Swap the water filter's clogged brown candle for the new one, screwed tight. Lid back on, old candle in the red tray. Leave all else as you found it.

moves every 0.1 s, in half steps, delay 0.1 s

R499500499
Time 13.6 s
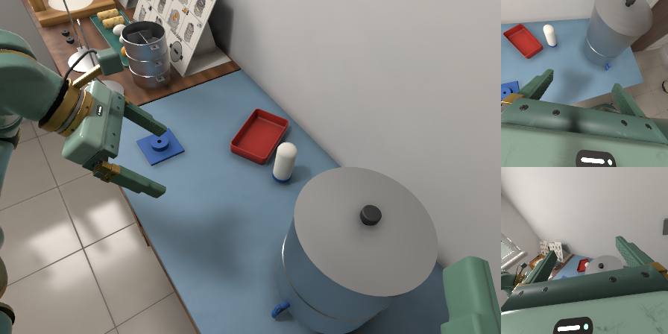C552 R544540262524506597595519475110e563584165 L474600331568573508515498401110e394614352

R499494499 L499494499e492490497
R497480497e497486503 L497480497e476468493
R493464496501500499500e493474504 L494464497501500499500e469448489
R493452496e490464504 L494454497e468434487
R496444499e489458506 L499444499e466420489
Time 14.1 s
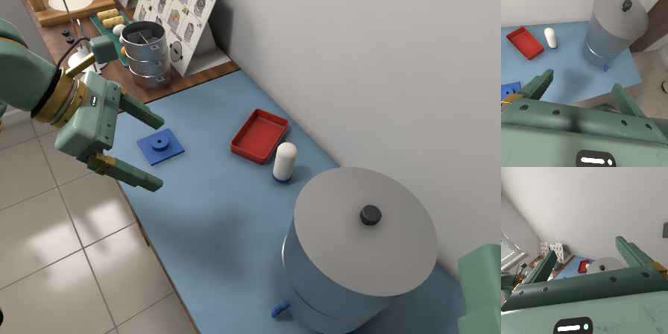C552 R543533262524506597595518475110e561579165 L473594331568572509514498401110e388603350

R499448499e489456503 L500446500e472424489
R501458499e490462499 L500456500e479440490
R500466500e492470500 L499466499e483454491
R501464501e492468500 L500464500e483450491
R500466500e492470500 L500466500e486452491
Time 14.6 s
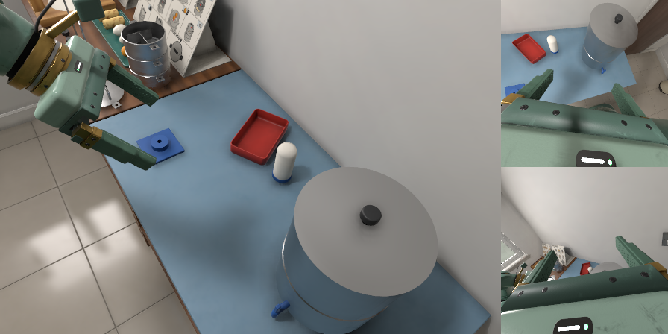C552 R543521262524506597595519475110e558569166 L473582331568572509514498401110e381585347

R500464500e492468500 L501464499e484448490
R501462501500500500500e490466499 L501462499e484442490
R503472500e493472496 L501470501499500501500e490454493
R504488501499500501500e496488499 L501486501e496478499
R504498501 Le499492499
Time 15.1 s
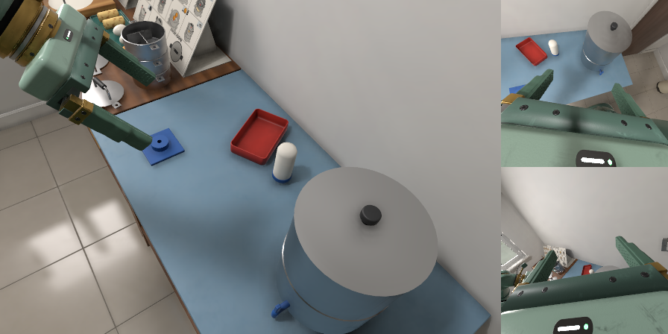C552 R543513262524506597595519475110e557562165 L473574331568573508514498401110e378573345

R501500501
hold
hold
L499498499
B502503493
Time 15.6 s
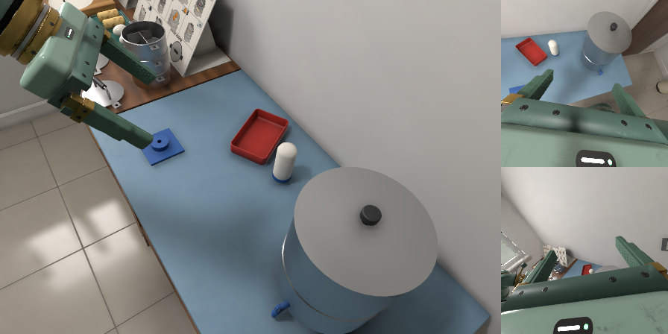C552 R544513262524506597595519475110e557562166 L474574331568573508514498401110e378573345

B506510478
B511517461
B515523447
B517525442
B516524443
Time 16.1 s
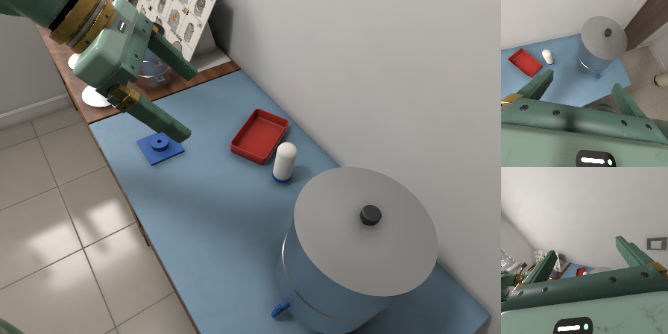C552 R550513257538506592590519461110e548562159 L491574335569573498499497400110e399573363

B513520453
B509513470
hold
hold
hold
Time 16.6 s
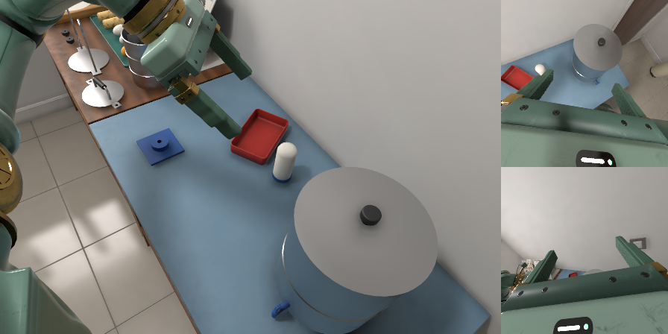C552 R553513252547506588586519453110e542562155 L502574336568573491490498401110e413573373

hold
hold
hold
hold
L513506493500508500496
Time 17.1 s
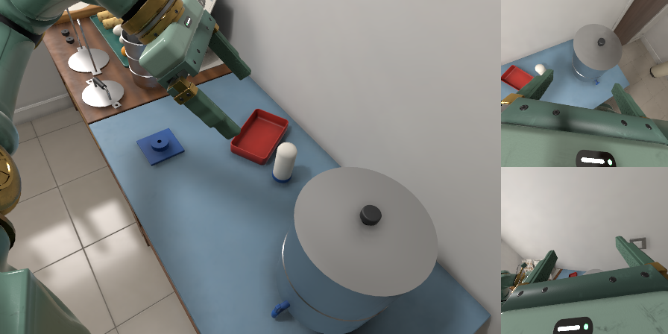C552 R553513252547506588586519453110e542562155 L502574336568573491490498401110e413573373

L528518492501514501486
L547528487501522501500
L562536480500530500489
L578542476499538499500
L585546478497540497489
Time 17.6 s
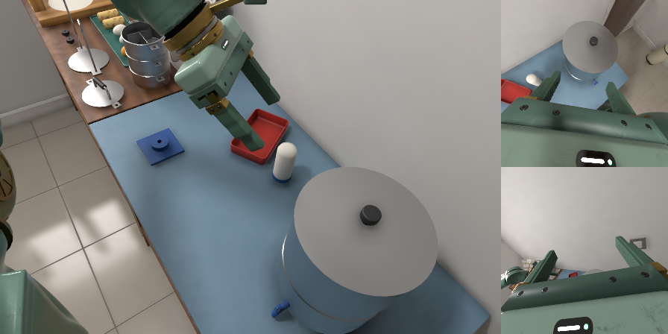C552 R553513252547506588586519453110e542562155 L516582332563574476466498406085e414547369

L586548476497542494500
L585548475497542492490
L579544478497538492500
L575542479497536492496
L559534483497528492500
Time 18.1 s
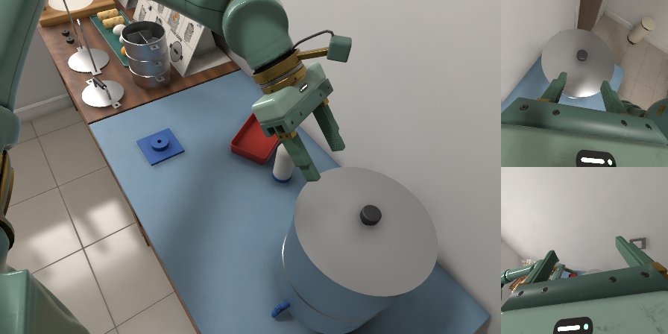C552 R553513252547506588586519453110e542562155 L539595325552571453434499425060e441543368

L540522489497520494500
L518510493499510496500
hold
hold
hold
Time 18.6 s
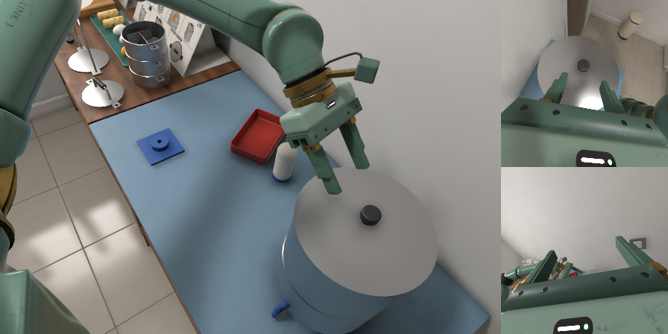C552 R553513252547506588586519453110e542562155 L545598323550569448427500431060e448546368

L510508493
L521518485
L531526478
L533530473
L530534473
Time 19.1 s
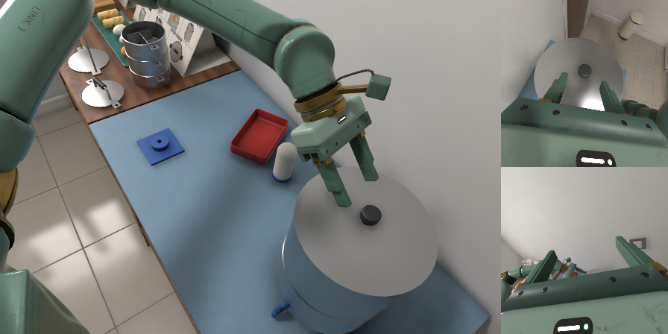C552 R553513252547506588586519453110e542562155 L551603319549569447427500431060e456547366

L526534472
L521530476
L516522482
L509512489
hold
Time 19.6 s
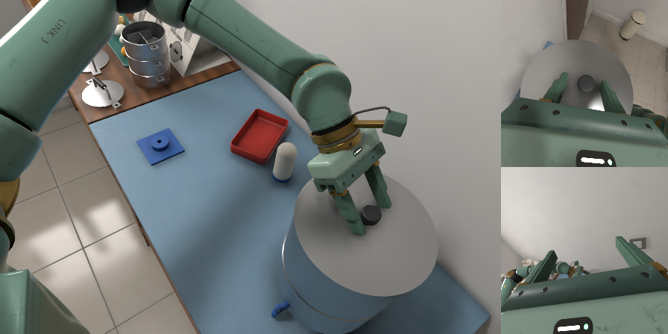C552 R553513252547506588586519453110e542562155 L556610313550569447427500431060e464549363

hold
L497500500499500499460
L497500500499500499460
L499500499500500500460
L500500500501500501471
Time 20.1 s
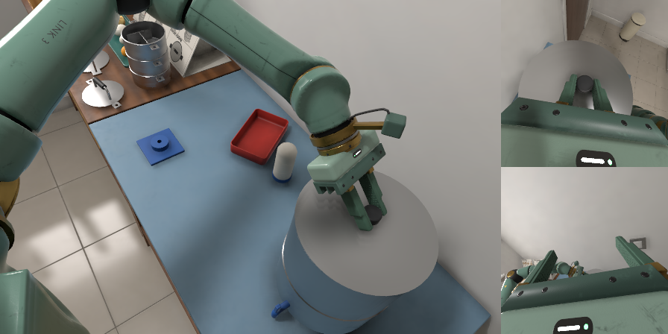C552 R553513252547506588586519453110e542562155 L556610313550568447427500431029e463550364

hold
hold
hold
L500486500
L500470500
L500460500
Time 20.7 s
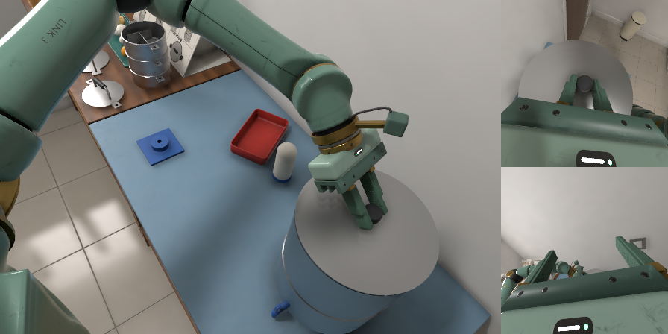C552 R554514252547506588586519453110e542562155 L556608313550569447427500431029e463548363

L500460500
L499476499
L500490500
hold
hold
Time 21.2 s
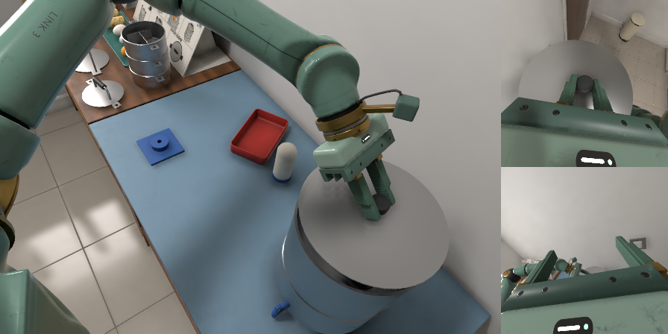C552 R553513252547506588586519453110e542562155 L556603313550569447427500431029e462546363

L489498514500496500500
L477498534501490501500
L463498559501484504500
L454498579503480506500
L447498589503476506500e426500522
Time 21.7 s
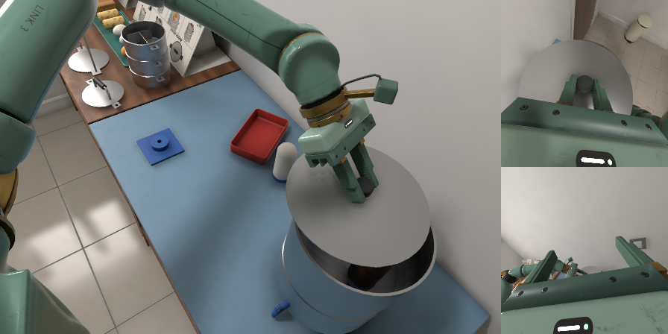C552 R553513252547506588586519453110e542562155 L549603326554571454436499423029e452544366

L444498592503474506500e424504519
L444500594503474506500e425506515
L444500594503472506500e426508511
L446498596503472506500e428516510
L444498594504472504500
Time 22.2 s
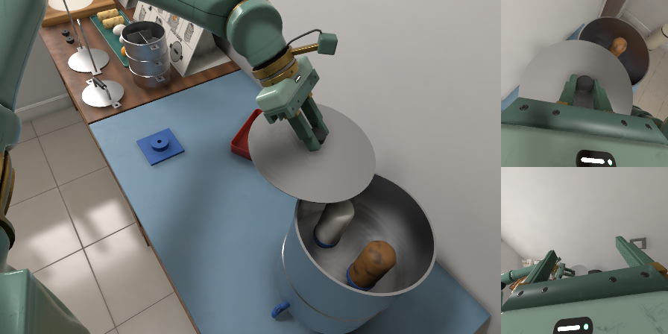C552 R553513252547506588586519453110e542562155 L535603352560574470457499410029e431547371

L443500599503472503500
L444498597503472503500
L446498593503474503500
L449498590503474503500
L452500585501474501500e458534497
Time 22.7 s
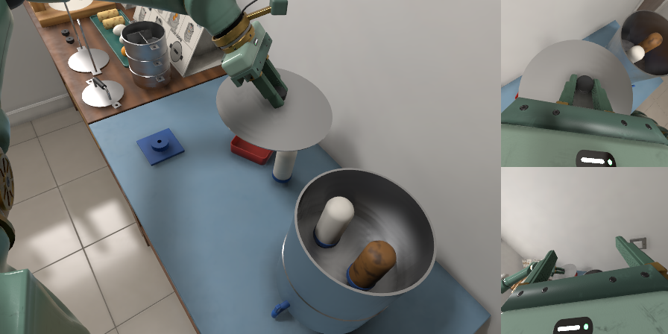C552 R553513252547506588586519453110e542562155 L520603378564576488481500402029e413558372

L453500583503476500500e462498490
L449498587501476499500
L443496596501472499500
L440496599503470497500
L442498597503472497500
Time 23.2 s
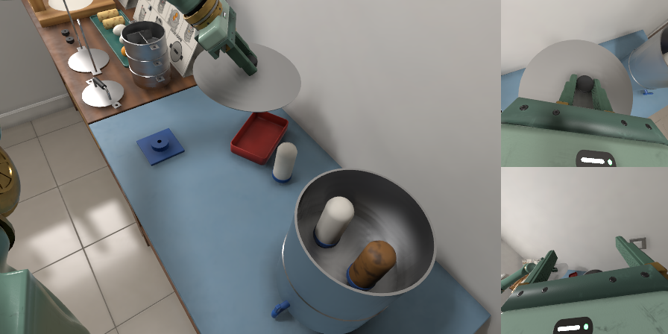C552 R553513252547506588586519453110e542562155 L506603402566575504506501400029e405554368

L443498599503472497500
L443498599503472497500
L443504596501472496500
L443516593501472493500
L447536586501476493500
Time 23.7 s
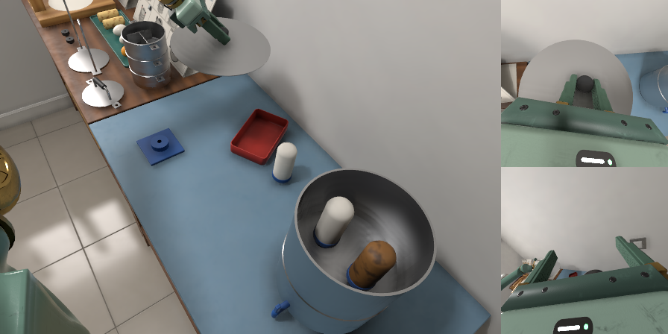C552 R553513252547506588586519453110e542562155 L490605429566571522531500405029e402555367

L456556575503480494500
L466576556503484497500
L476594538501488499500
L486602520501492499500
L493606507
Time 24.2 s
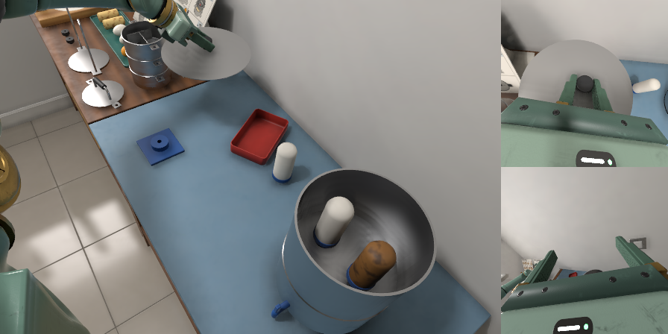C552 R553513252547506588586519453110e542562155 L482627443565569532544500410029e405566370

L496608499
L499608496
L499606496
L499608496
L497598494
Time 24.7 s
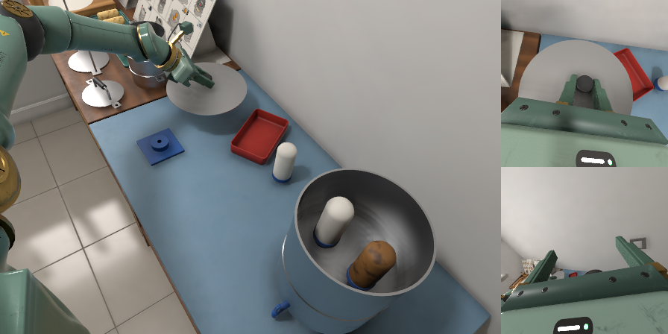C552 R553513252547506588586519453110e542562155 L482656443565569532544500410029e414582372

L499580496
L497560497
L499542496
L500530497
L499526499
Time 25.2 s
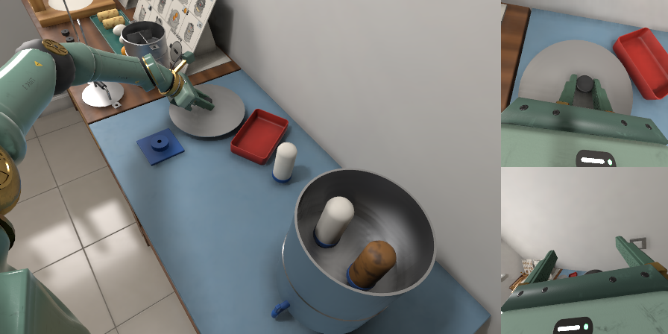C552 R553513252547506588586519453110e542562155 L482672443565569532544500410029e420595371

L499520499
hold
hold
hold
L500504500500500500529
hold
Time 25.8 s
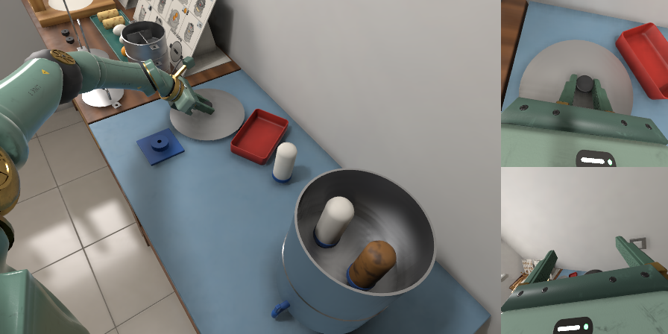C552 R553513252547506588586519453110e542562155 L482674443566568532544500410029e422597370

hold
hold
hold
hold
hold
Le497508497
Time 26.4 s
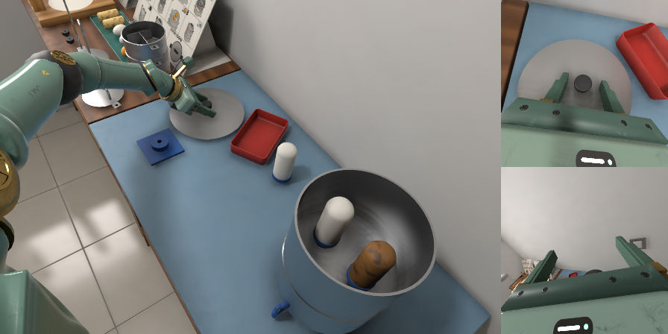C552 R553513252547506588586519453110e542562155 L482674443565568533544500410058e422597370

Le493514493
Le492518491
Le492518491
Le492520491
Le493522490
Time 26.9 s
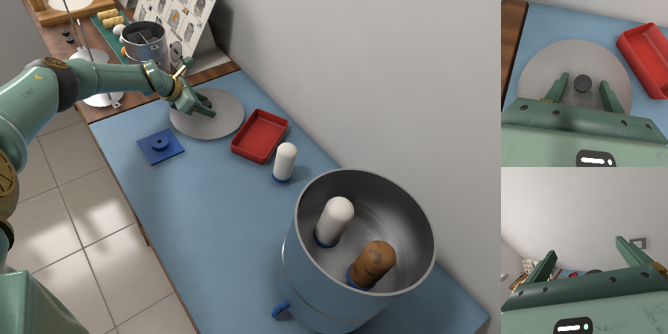C552 R553513252547506588586519453110e542562155 L482674443565568533544500410058e419602368

Le496522490
Le497524489
Le499526487
Le500526486
Le503528486
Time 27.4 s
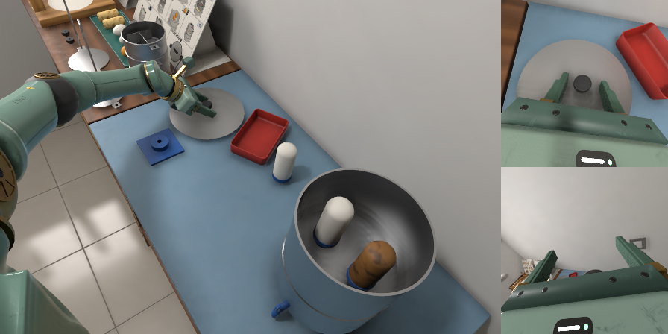C552 R553513252547506588586519453110e542562155 L482674443566568532544500410058e418608365

L500502500e504528484
Le507528484
Le511528483
Le511524486
hold
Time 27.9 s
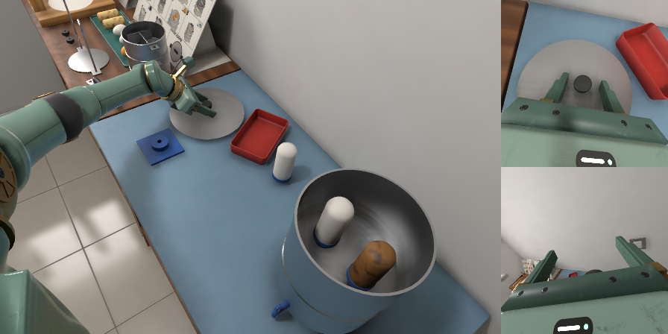C552 R553513252547506588586519453110e542562155 L482675443565568532544500410058e420615361

hold
hold
L490488496
L480470489
L477446480503504503500e429480494
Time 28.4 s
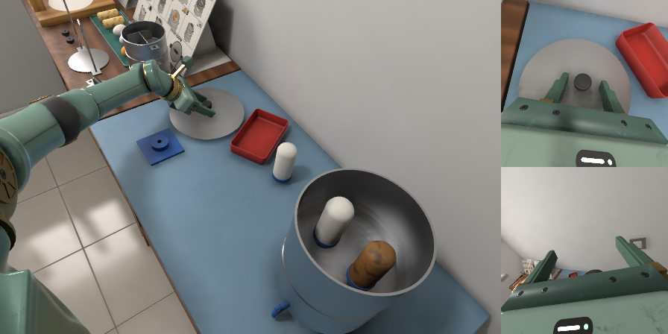C552 R553513252547506588586519453110e542562155 L480672442565569532544500410058e415614361

L485432467507512507500
L516430453514524511500
L550436442520534517500
L568444438523540520500
L574448438523542520504
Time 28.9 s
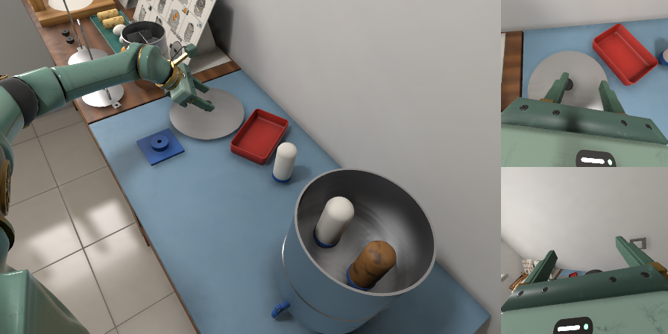C552 R553513252547506588586519453110e542562155 L487655429563573528521518404058e402603363

L574448438523542520500
L575448437523544517500
L577448435523544517500e535448527
L575450437521544518500e544456524
L574448438521546516500e548482517
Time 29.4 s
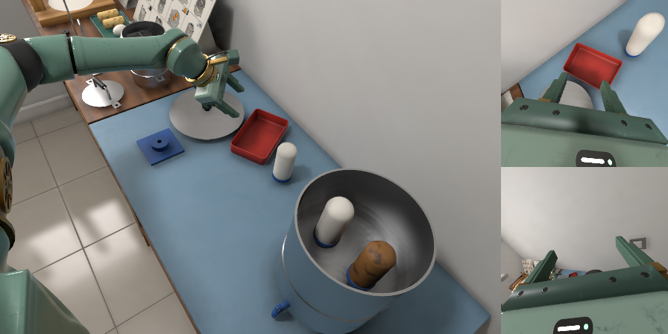C552 R553513252547506588586519453110e542562155 L507642412558579520478539411062e410589370

L572448440520546514503
L575448440520546514500
L577448438520546514496
L577446438521546513500
L575444437520546511500
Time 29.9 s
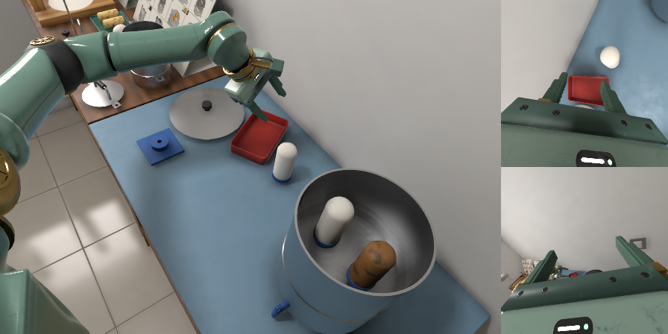C552 R553513252547506588586519453110e542562155 L527628396554584512439548438061e428593372

L575446437518548510500
L572448437518548510500
L570450431518546513500
L563456424517546514500
L554464418515544513500
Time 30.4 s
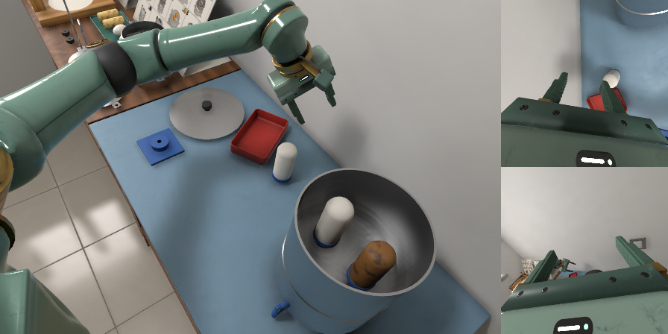C552 R553513252547506588586519453110e542562155 L546615377546588504414546479061e452590370

L547470408514542514500
L536478403513538518500
L527486400511536520500e568480469
L520492395511532520500
L515498393508530520500
